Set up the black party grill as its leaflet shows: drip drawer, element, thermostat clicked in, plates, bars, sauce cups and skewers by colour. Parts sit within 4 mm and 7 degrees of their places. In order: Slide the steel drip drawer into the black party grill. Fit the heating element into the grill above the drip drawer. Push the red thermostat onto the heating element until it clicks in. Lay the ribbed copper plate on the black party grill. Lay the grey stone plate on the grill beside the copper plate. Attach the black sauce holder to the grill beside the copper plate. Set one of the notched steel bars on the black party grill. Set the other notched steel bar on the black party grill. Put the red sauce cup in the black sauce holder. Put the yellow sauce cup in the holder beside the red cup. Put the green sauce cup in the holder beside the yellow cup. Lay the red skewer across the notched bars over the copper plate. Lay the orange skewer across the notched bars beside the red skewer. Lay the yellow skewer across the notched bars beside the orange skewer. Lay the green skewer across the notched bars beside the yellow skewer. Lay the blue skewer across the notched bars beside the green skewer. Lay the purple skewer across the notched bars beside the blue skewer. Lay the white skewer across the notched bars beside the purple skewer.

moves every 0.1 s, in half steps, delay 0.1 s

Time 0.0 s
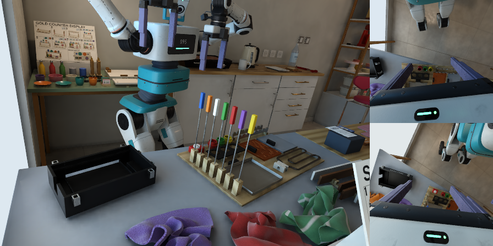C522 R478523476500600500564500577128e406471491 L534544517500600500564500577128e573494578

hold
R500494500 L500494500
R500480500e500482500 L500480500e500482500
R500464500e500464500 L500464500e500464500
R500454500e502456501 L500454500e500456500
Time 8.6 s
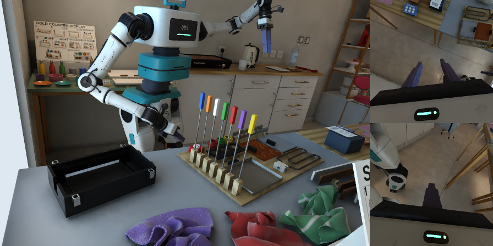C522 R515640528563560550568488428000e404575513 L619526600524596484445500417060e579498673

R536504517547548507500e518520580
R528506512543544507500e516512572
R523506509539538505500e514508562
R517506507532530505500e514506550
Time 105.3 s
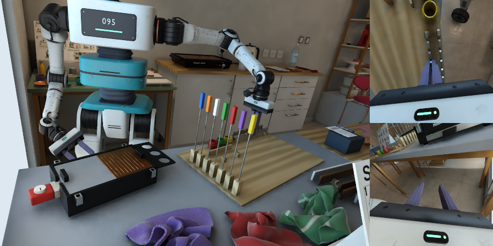C522 R425642454584539462447543427050e351581544 L590612504500600500439500579005e553514562

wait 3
L500476500
L497452498
L480440491501500503500
L462436482501502505500e494492510
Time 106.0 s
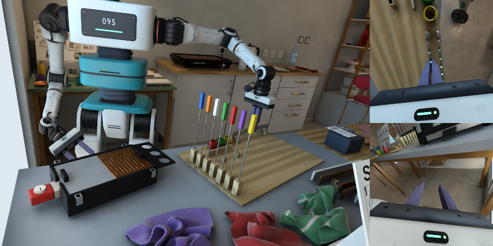C522 R425642454584539462447543427050e351581544 L590606504500600500439500579005e553512564

L441438470502504508500e498498508
L422442459501504510500
L413448455501504510500
L411454454501504510500
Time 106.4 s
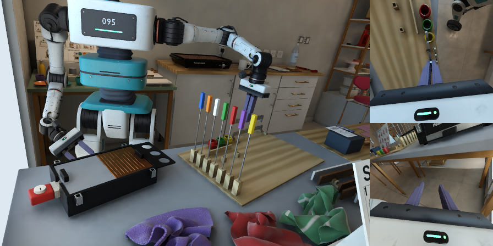C522 R425642454584539462447543427050e351581544 L573591495494600501442496581005e552510564

L408458451501504510500e515502479
L408462451501502510500e518508469
L409464449502502508500e523504460
L409468446e527502446
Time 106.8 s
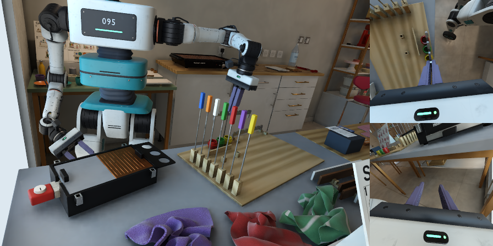C522 R425642454584539462446543427050e351581544 L553582484488599502444491582005e556510558

L407472445502500504500e529502436
L408476443502498504500e530504425
L409480442502496504500
L412482441503496502500
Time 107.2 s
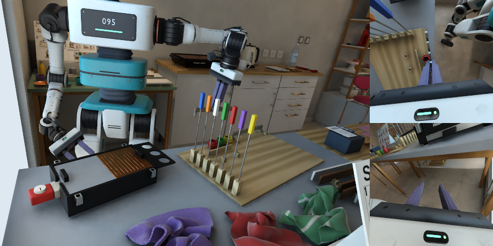C522 R425642454584539462446543427050e351581544 L535577473487599504443489582005e562511546

L413488439503496499500
L412492436502494497500
L414494433502494497500
L419498429502494497500
